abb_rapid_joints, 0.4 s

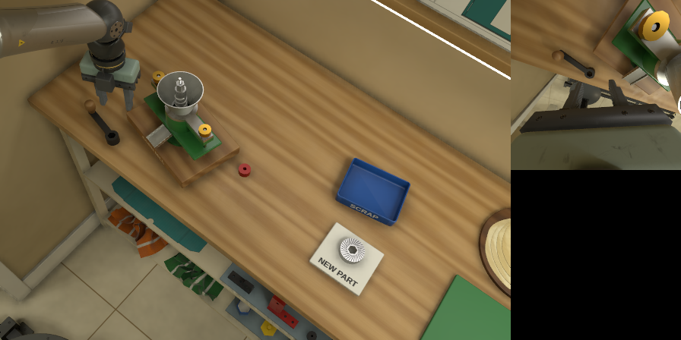R joints -24 46 -21 78 15 64 -26, 628 112 133, -8 -4 -100, 46 -89 0, 47. Torso joints 579. Base. Camera 228 -472 1052, 44 23 -87, 60 -79 10
MoveAbsJ [-24.3,46.1,-21.2,77.7,15.0,64.0,-25.9], vmax, fine, tool0;
g_MoveTo 47.5;
Set_torso [579.3];
Set_base [0.0,0.0,0.0];

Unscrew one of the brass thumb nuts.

MoveAbsJ [-26.1,49.9,-30.9,70.0,26.1,70.3,13.9], vmax, fine, tool0;
g_MoveTo 44.5;
Set_base [0.0,0.1,0.0];
